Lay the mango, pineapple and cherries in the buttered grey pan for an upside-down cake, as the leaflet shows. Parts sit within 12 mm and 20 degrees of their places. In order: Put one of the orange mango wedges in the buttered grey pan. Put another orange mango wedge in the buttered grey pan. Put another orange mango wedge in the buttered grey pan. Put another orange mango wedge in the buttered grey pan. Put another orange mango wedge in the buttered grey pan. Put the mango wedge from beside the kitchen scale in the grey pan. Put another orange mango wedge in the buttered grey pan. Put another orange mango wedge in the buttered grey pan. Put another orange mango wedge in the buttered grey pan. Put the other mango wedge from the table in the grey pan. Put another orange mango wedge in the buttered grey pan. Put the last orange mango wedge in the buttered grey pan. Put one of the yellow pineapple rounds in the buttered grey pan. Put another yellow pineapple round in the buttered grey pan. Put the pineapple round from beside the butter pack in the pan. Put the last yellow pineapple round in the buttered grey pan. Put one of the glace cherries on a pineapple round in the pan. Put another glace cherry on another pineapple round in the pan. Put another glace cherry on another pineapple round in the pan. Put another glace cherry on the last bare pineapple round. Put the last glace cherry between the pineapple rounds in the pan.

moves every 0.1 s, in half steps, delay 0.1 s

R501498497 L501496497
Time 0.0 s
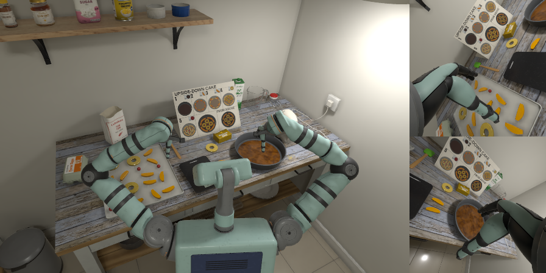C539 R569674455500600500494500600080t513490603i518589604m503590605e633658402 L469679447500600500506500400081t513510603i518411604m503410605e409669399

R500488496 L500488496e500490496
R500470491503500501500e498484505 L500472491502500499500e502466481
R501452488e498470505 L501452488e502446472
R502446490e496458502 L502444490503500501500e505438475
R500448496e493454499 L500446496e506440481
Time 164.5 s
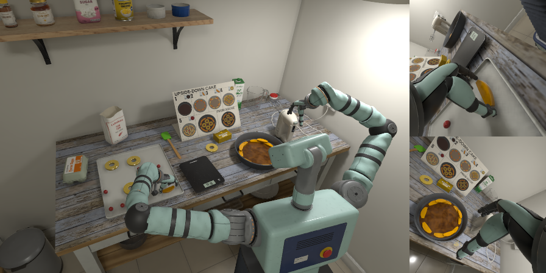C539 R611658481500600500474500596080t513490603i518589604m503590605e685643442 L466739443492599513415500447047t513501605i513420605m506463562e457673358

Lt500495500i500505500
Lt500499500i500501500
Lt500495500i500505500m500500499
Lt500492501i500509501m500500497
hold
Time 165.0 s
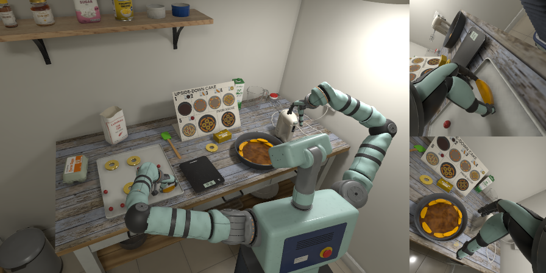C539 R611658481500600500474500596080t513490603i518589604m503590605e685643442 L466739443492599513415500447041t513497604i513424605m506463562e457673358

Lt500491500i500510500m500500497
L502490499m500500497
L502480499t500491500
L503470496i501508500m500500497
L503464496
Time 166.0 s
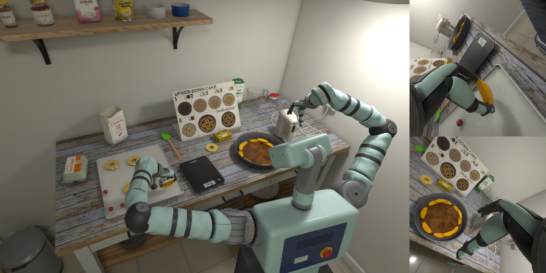C539 R611658481500600500474500596080t513490603i518589604m503590605e685643442 L466729443492599513415500447039t512497605i513427605m506463555e458670356

hold
hold
hold
L508474503
L515454513
L532450533500504500500
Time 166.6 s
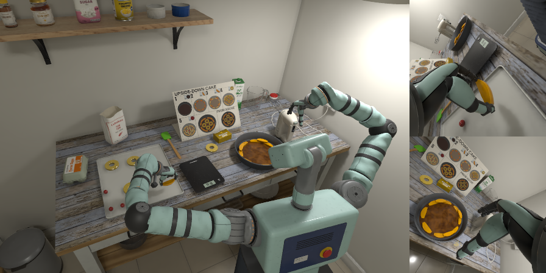C539 R611658481500600500474500596080t513490603i518589604m503590605e685643442 L468724444492599513415500447040t513496605i513427605m506462553e458670357

L549454554500506500500
L563466567500508500500
L573478573500508500500e499530583
L580488570500510500500
L584490565503512501500
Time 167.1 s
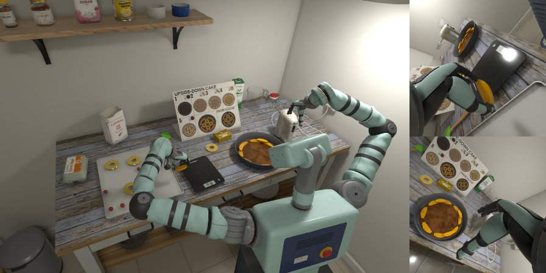C539 R611658481500600500474501596080t513490603i518589604m503590605e684643442 L485717462493599513411499454040t513496605i513427605m506462553e457677376

L587494562503514501500
L590496558502516499500
L592496554502518499500
L594498549502518499500
L596498544502520499500e542508580
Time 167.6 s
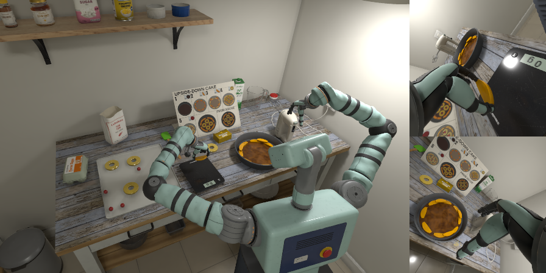C539 R611658481500600500474500596080t513490603i518589604m503590605e685643442 L507716477495599514406500467040t513496605i513427605m506462553e462682395

L598496538502522499500
L601496532503524501500
L601498528503524501500
L603498522500526500500
L605498517500528500500
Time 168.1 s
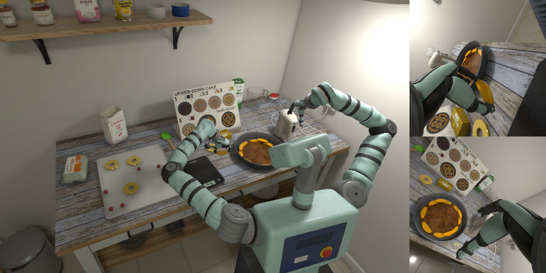C539 R611658481500600500474500597080t513490603i518589604m503590605e685643442 L535717487498599515401499489040t513496605i513427605m506462553e476684416

L605498512502528499500
L605498508502528499500e575502552
L606504501502530499500e577502546
L603514495502530499500
L595532493502528499500
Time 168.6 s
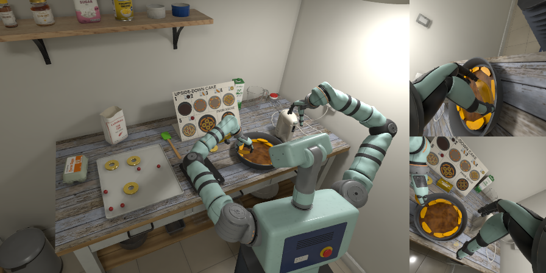C539 R612658481500600500474500596080t513490603i518589604m503590605e685643442 L568719490503599515402500520040t513496605i513427605m506462553e501685433

L583546492502526499500
L556558492502518499500
L529562495502508499500
L511550495
L500534496
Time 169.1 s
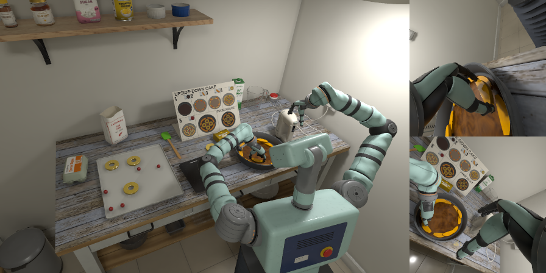C539 R612658481500600500474500596080t513490603i518589604m503590605e685643442 L582734489505599515406500534040t513496605i513427605m506462553e512695437

L498516496
hold
hold
hold
hold
hold
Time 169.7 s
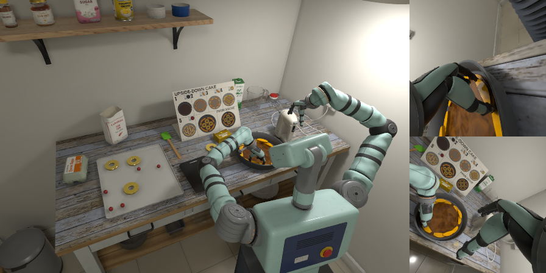C539 R612658481500600500474500596080t513490603i518589604m503590605e685643442 L582737489505599515406500534040t513496605i513427605m506462553e512697437

L496498497
L494496496
L494496496
L496498497500502500500
L498496496
hold
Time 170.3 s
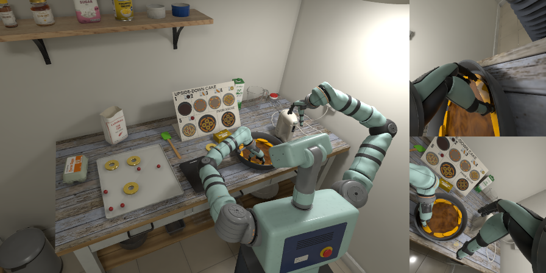C539 R612658481500600500474500596080t513490603i518589604m503590605e685643442 L581737489505599515406500534040t513496605i513427605m506462553e511697437

Lt501494500i500505500
Lt500498500i500502500
Lt500501500i500499500
Lt500501500i500499500
Lt500502500i500498500
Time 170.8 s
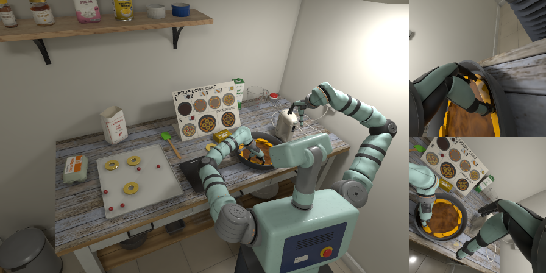C539 R612658481500600500474500596080t513490603i518589604m503590605e685643442 L581736488505599515406500534042t513498604i513425605m506462553e511697437

Lt500502500i500498500
Lt500505500i500494500m500501502
Li500495500m500501505
Lt500502500m500502506
Lm500501506
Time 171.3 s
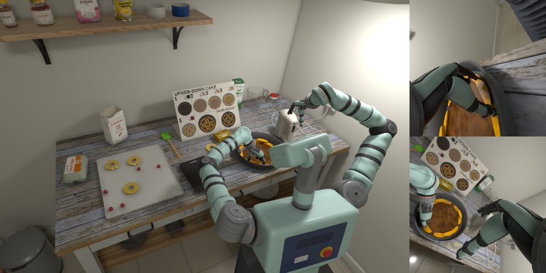C539 R612658481500600500474500596080t513490603i518589604m503590605e685643442 L581736488505599515406500534049t513503604i513419605m506463557e511697437

L499494498m500500505
L499476498
L496454500500498500500t500497500i500504500
L485438510500490500500t500491500i500509500e496458502
L472430521500482500500t500488500i500512500
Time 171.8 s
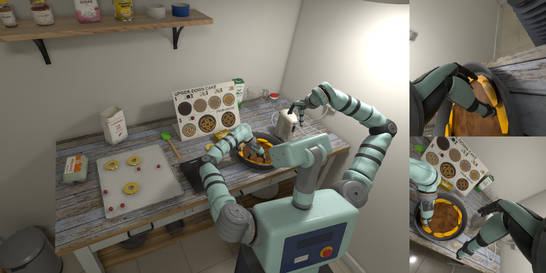C539 R612658481500600500474500596080t513490603i518589604m503590605e685643442 L580728490505599515405500531044t513499605i513423605m506463562e511691437

L460440531498472501500t500489500i500512500
L449456541498466501500t500490500i500512500
L445470543497464499500t500491500i500511500
L445480539497464499500t500491500i500505500
L445486534498464501500t500502500
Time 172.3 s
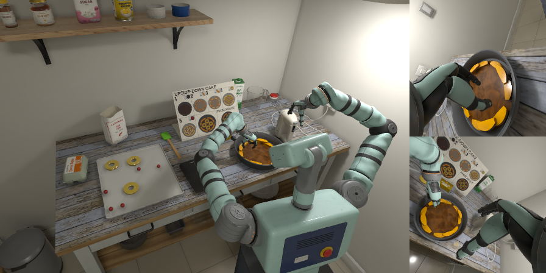C539 R612658481500600500474500596080t513490603i518589604m503590605e685643442 L568718500501599513400500504022t513485605i513439605m506463562e508684436

L445490532498464501500t500497499i500506499
L445494530498464501500t500499500i500502500
L445496528498464501500i500502500
L445496523499464498500t500493499i500505499m500500499
L444496522499466498500t500499500i500501500m500500501
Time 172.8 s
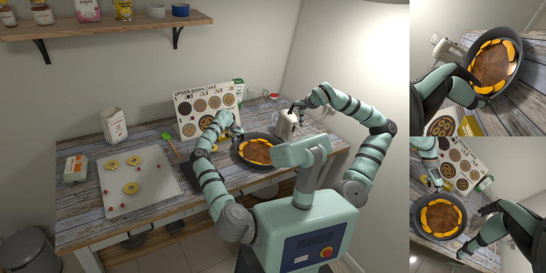C539 R612658481500600500474500596080t513490603i518589604m503590605e685643442 L551717510496599510406500466016t513482604i513443605m506463562e502682434

L442496518497466499500t500499500i500498500
L443496515497464499500e481488489
L442496513500464500500
L441496512500464500500
L441496507499464498500
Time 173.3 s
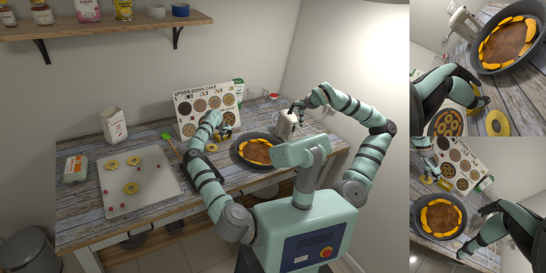C539 R612658481500600500474500596080t513490603i518589604m503590605e685643442 L535717515495600506422500437016t513481604i513441605m506463563e495679430

L439496504499464498500
L440498501499464498500
L441498498499466498500t500503500i500497500
L440496497499466498500
L438496493497464499500
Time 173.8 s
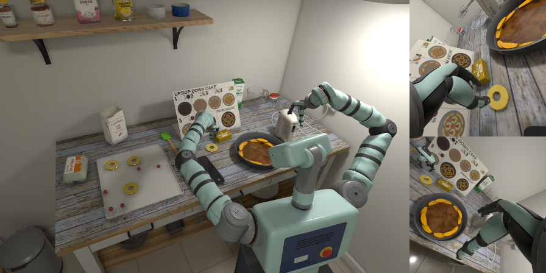C539 R611658481500600500474500596080t513490603i518589604m503590605e685643442 L518717516496600503448500414019t513482604i513439605m506463563e488677425

L437496491499464498500
L438498488499464498500e480488483
L437498487499464498500e482486482
L437496482499466498500e480488479
L436496480501466497500e479488477
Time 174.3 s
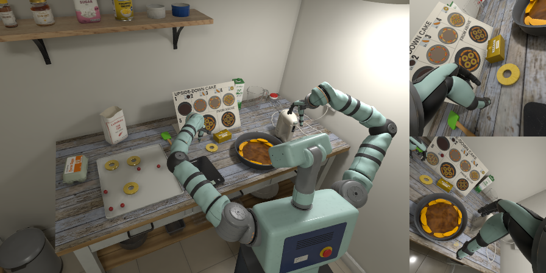C539 R611658481500600500474500596080t513490603i518589604m503590605e685643442 L500717514497600500480500402020t513483604i513438605m506463563e480673419

L437500478499464498500e481494480
L438502475499466498500e481496480
L444504477499470498500e484498481
L456504479499476498500e489498487
L469506482500482500500
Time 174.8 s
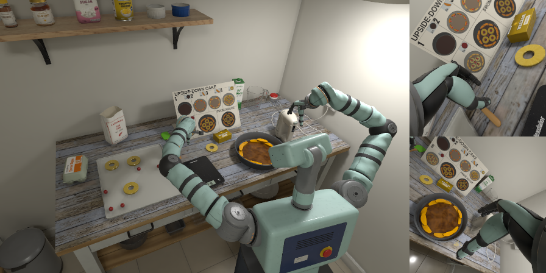C539 R611658481500600500474500596080t513490603i518589604m503590605e685643442 L485718508500600499510499401020t513483604i513438605m506463563e475671412

L484504490500490500500
hold
hold
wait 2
L503496496
L504496496
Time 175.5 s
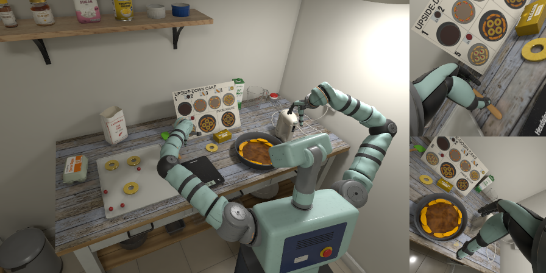C539 R611658481500600500474500596080t513490603i518589604m503590605e685643442 L482719507500600499514499401020t513483604i513438605m506463563e474671411

hold
hold
hold
B502504502
B508513508
